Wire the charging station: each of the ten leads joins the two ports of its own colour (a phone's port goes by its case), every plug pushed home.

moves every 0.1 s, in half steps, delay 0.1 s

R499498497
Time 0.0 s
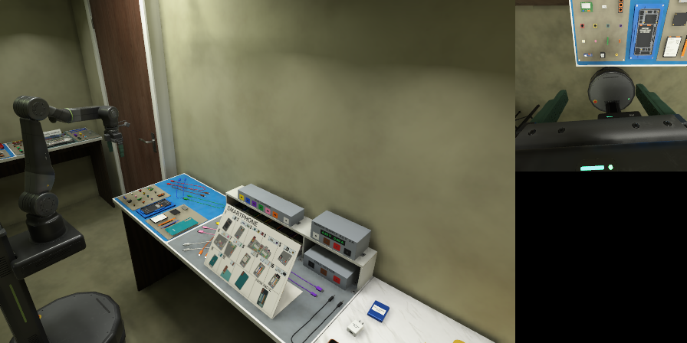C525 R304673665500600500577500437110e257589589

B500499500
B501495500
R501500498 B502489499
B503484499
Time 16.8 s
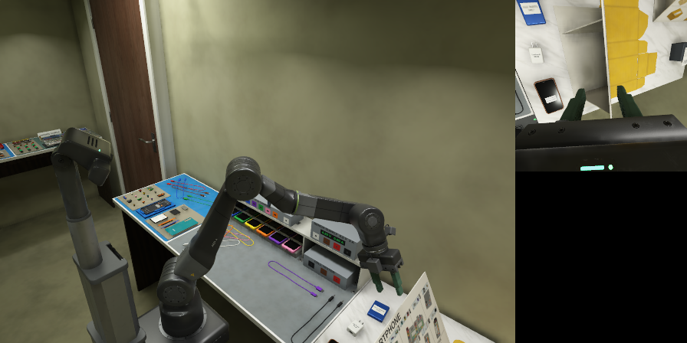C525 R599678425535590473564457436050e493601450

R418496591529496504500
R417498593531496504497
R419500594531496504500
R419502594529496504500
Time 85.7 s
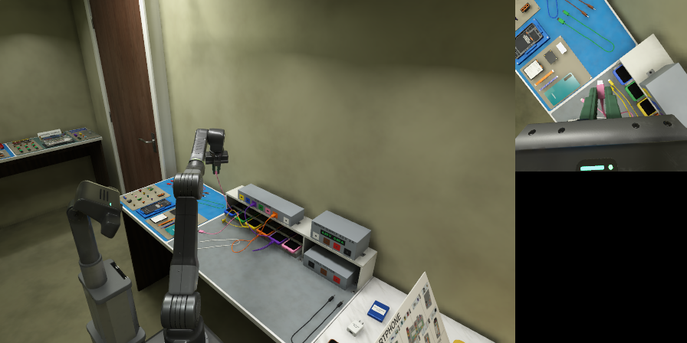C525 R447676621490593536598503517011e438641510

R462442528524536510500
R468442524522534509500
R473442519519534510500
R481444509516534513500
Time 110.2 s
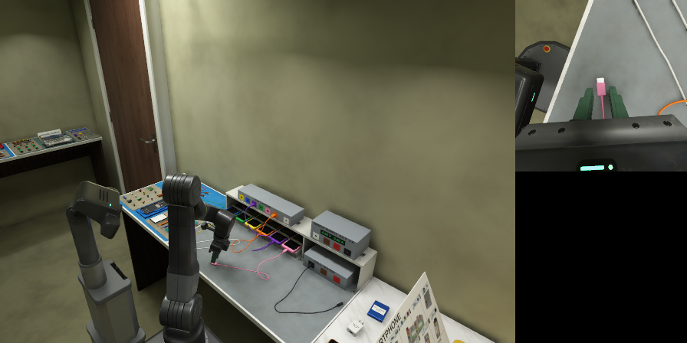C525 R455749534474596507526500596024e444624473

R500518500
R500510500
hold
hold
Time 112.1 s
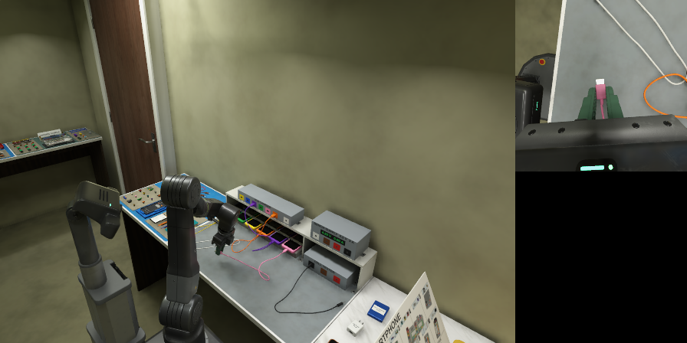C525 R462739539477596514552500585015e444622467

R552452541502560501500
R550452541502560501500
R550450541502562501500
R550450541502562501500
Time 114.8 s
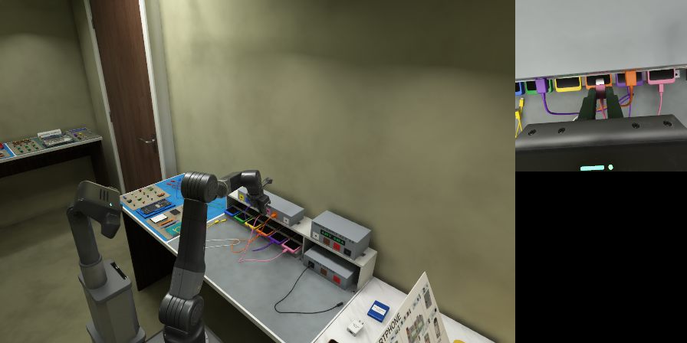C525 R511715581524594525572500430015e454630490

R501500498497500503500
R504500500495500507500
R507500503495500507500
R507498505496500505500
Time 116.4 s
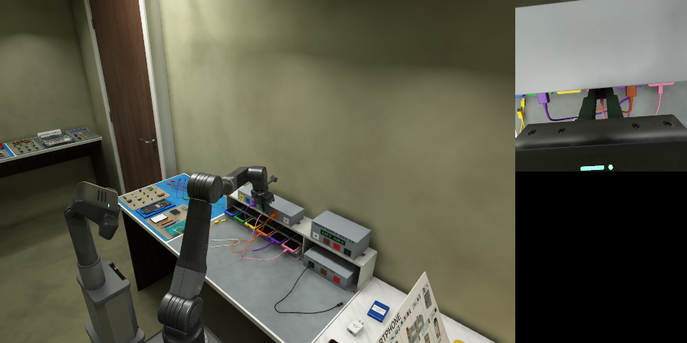C525 R514715584518597518571500430015e458635497

hold
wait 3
R501502498
R500502496
hold
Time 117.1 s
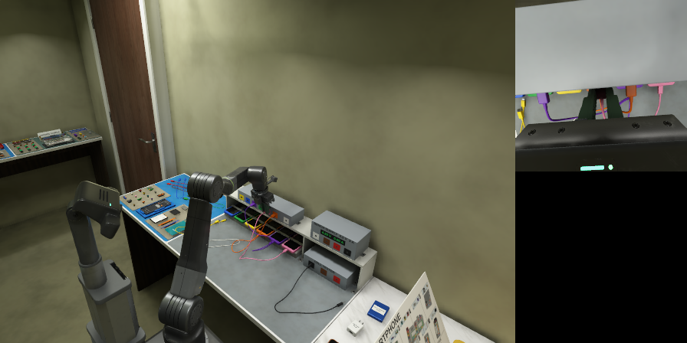C525 R514715584518597518571500430015e458634497

hold
R499498497500500500500
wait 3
R499498497500500500510
R499498497500500500509
hold
hold
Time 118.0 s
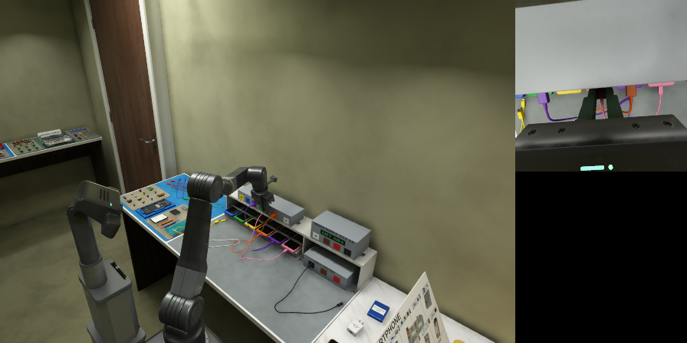C525 R514715584518597519571500430015e457634496

hold
hold
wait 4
R490484487
R477470482
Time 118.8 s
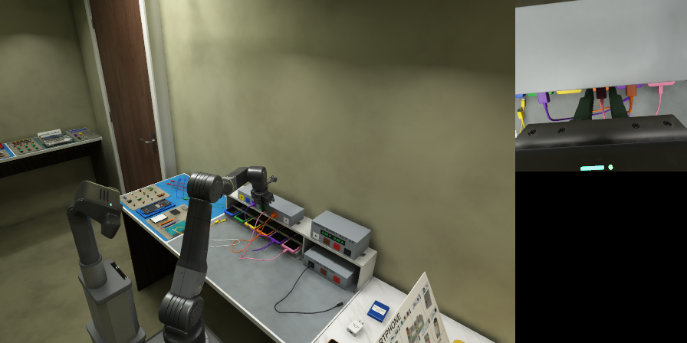C525 R514715583518597519571500430024e457633495

R453466498501502498500
R432474521503506497500
R417486547504510495500
R409494566504512495500
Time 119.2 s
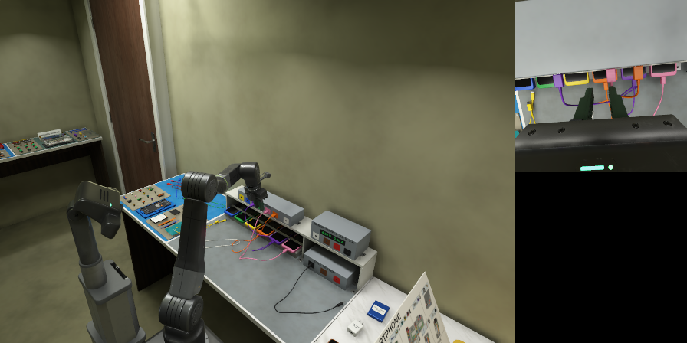C525 R504709584520596519570500429024e452631492

R404508572504512495500
R406520569507512494500
R412538565507512494500
R420556562504510495500
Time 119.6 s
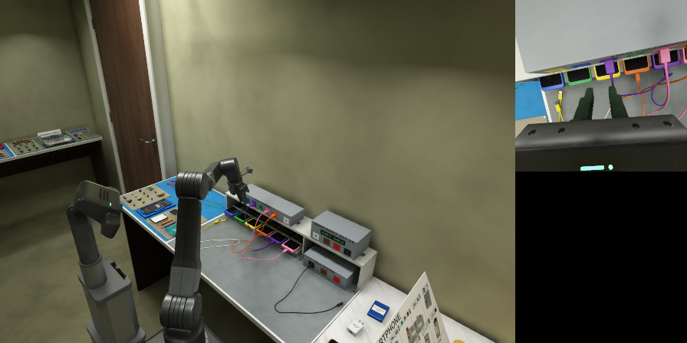C525 R484711600526594520563499422024e444635501

R429576555504508495500
R437586545504508495500
R447582538503508497500
R453574534503506497500
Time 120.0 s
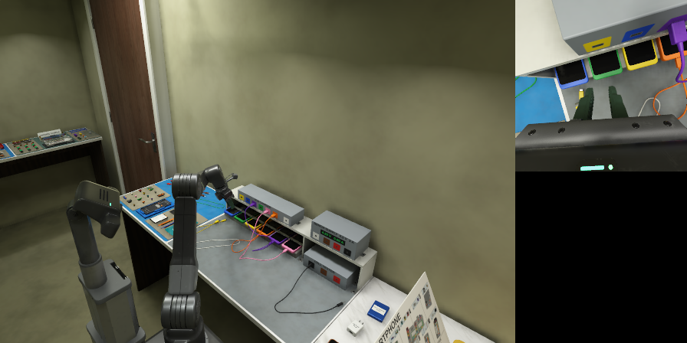C525 R467727612531593521557499418024e437643514

R460562527503504497500
R470548520503504499500
R479534515
R487522510
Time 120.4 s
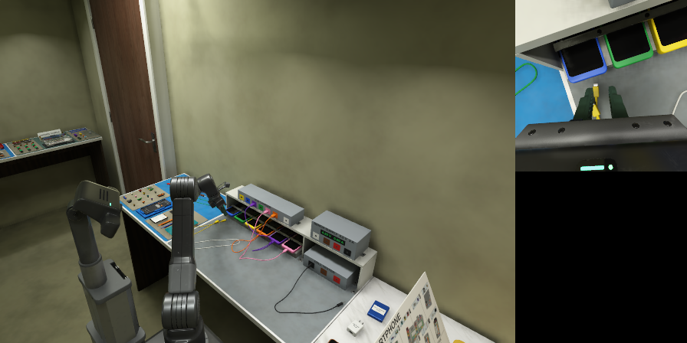C525 R458741619534592521553499415024e432651522

R492510503503500499500
hold
R499496497500500500500
hold
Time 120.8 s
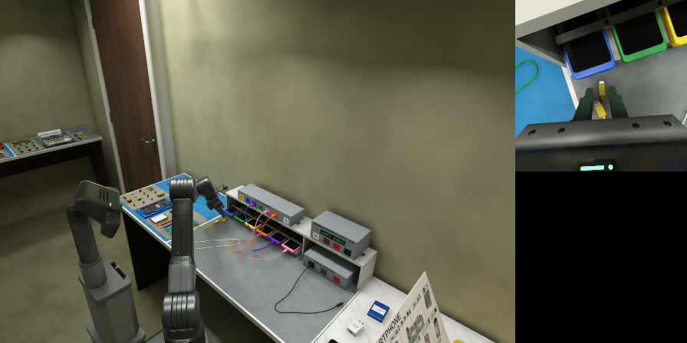C525 R456745621535591522553500415024e430653524

R502498496
R502500496
R503510499500502500500
R504522500
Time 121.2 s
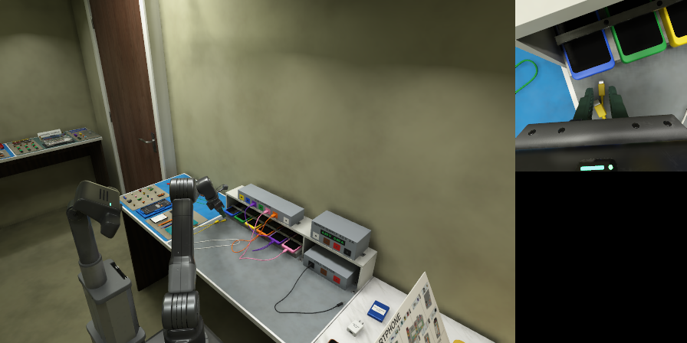C525 R456745620534591521553500415024e430653524

R504530500500502500500
R505530498502502501500
R503522497
R501514498
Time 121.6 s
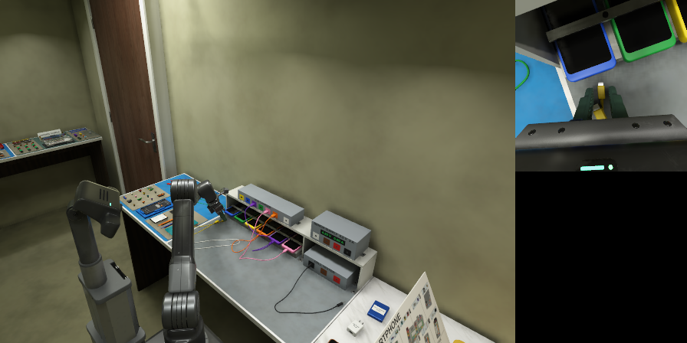C525 R457751621535591521551500414024e431656527

R499508497
hold
hold
R501498498500500500476
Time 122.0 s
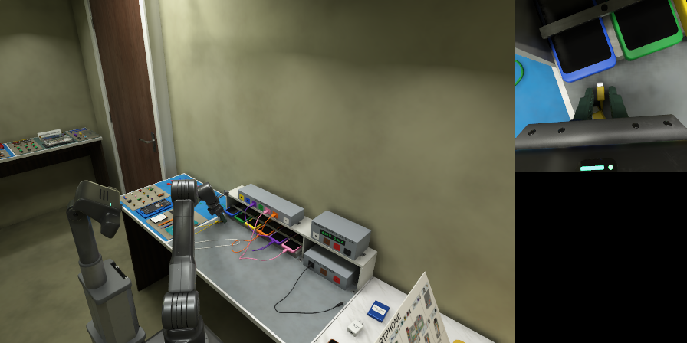C525 R457753621535591521551500414024e431657527

R501498498
hold
hold
hold
hold
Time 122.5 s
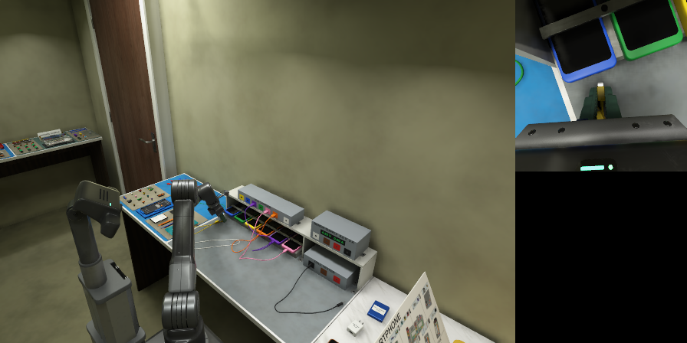C525 R457753621535591521551500414011e431657528

R496476494
R494452489
R503426477500498500500
R517408466500494500500
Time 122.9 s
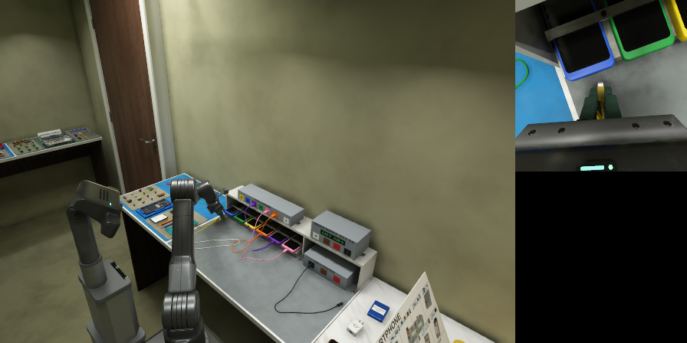C525 R457747619535591521552500414011e431652523

R529396456500492500500
R537392448500490500500
R541394444500488500500
R546400437498486499500
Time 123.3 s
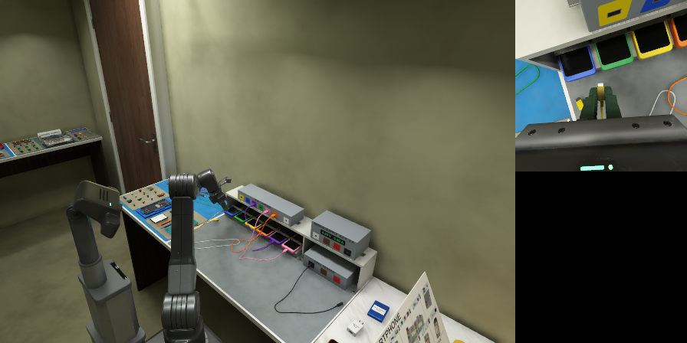C525 R463727611533591523556501417011e434642512

R554418427498484499500
R558442420500484500500
R556490424500486500500
R546542437498488499500
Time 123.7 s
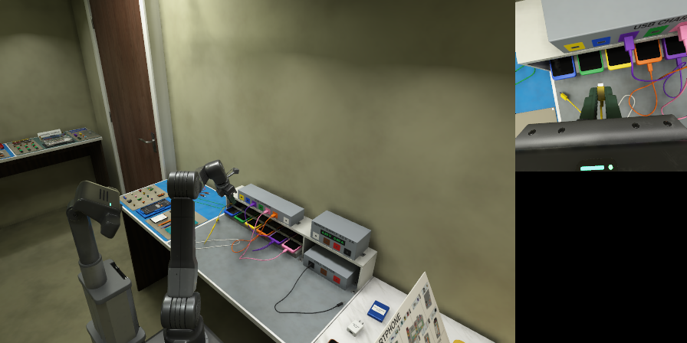C525 R474709596530591527566500425011e440631493

R530586460498492499500
R515608480500496500500
R509610493500498500500
R513598499500498500500
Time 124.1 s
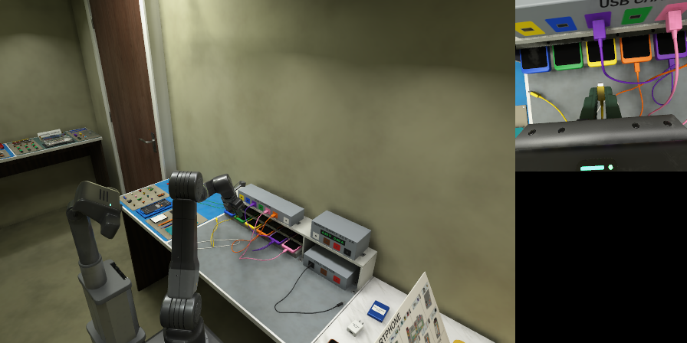C525 R481726587529592528571500429011e443630491

R522576509
R528554521
R525532524
R517516516
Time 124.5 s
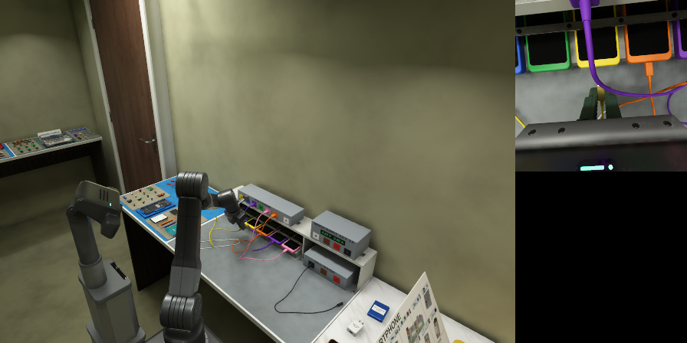C525 R486743589528592528571499430011e446636502

R510504507
hold
hold
hold
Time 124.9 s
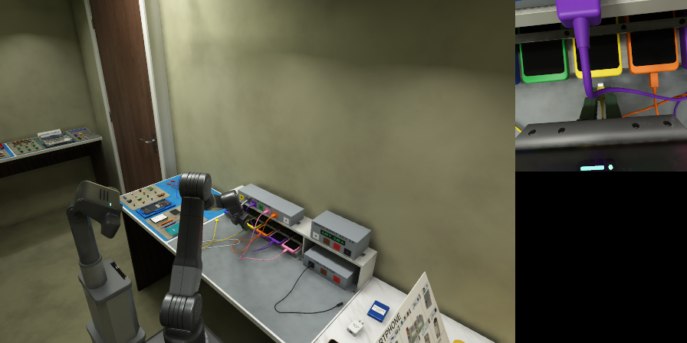C525 R489746592528592528571499430011e447638505

R500498500
R501498503499498502500
R503498503
R507498503501500503500
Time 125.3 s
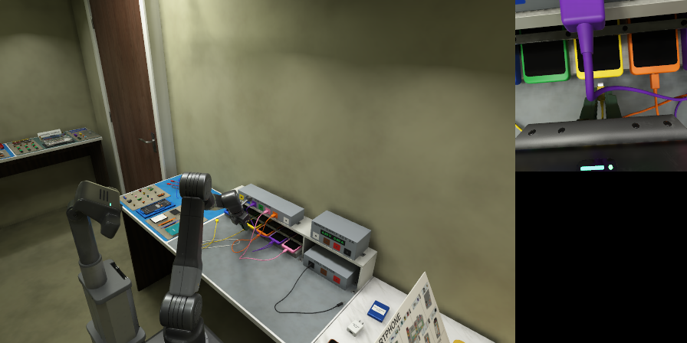C525 R489746592527592528572500431011e447638506

R507498505
R507498505
R507496505
R508496506
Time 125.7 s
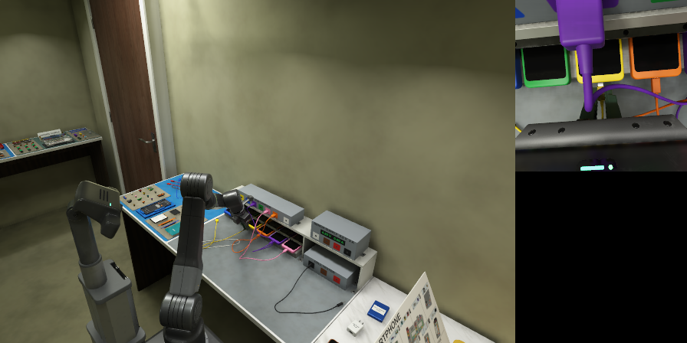C525 R490746594526592528572501431011e448639507

R511496509
R515496511
R514498513
R515498515
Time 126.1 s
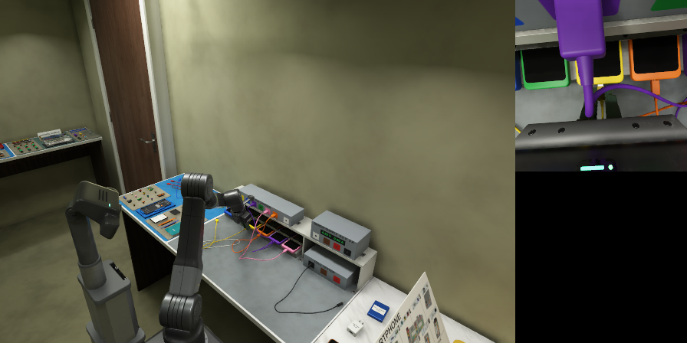C525 R491746594526593527572500431011e449639508

R515498515
R517498516
R502500501503500499500
hold
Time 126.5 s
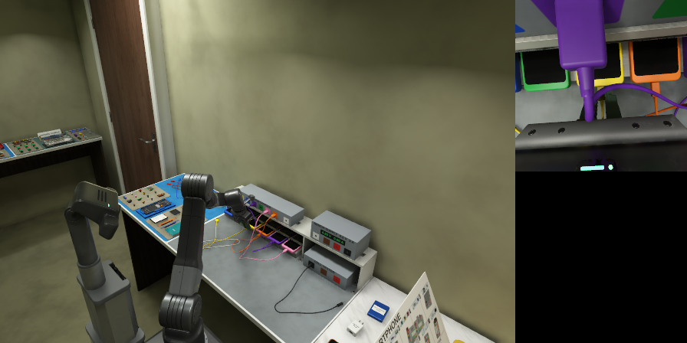C525 R491746594526593527572500431011e449640508

hold
R504498500
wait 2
R501498498503500499500
R500498496
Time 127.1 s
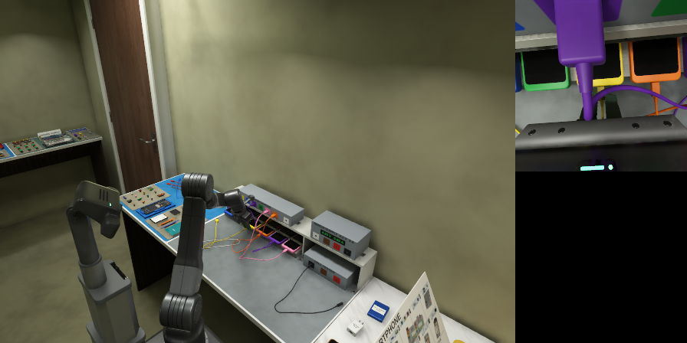C525 R491746594526593527572500431011e449639508

hold
hold
R498496495500500500513
hold
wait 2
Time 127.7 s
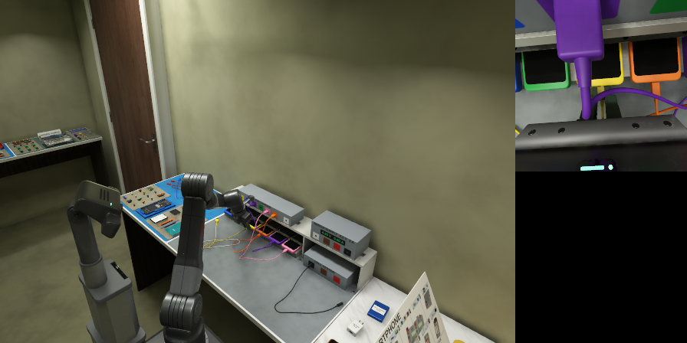C525 R491746594527592529572501431011e448639507

hold
hold
R501500498
hold
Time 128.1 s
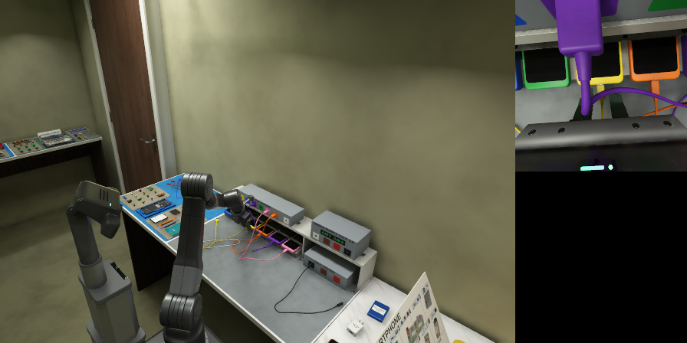C525 R490746594527592529572501431024e448639507

hold
hold
R492482488
R484464480
R478436480500498500500
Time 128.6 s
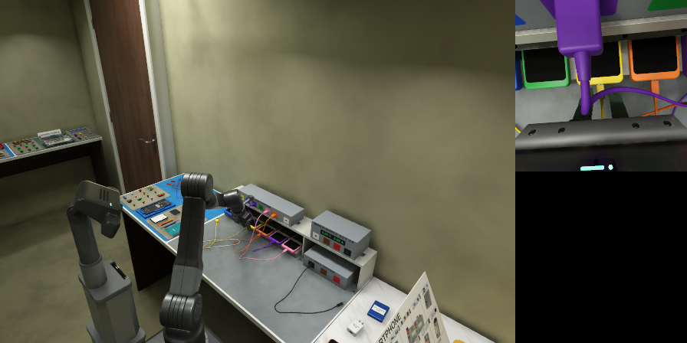C525 R490745593527592528572500431024e448638506

R477414488
R482396497499494502500
R485388505497492501500
R481392514497488501500
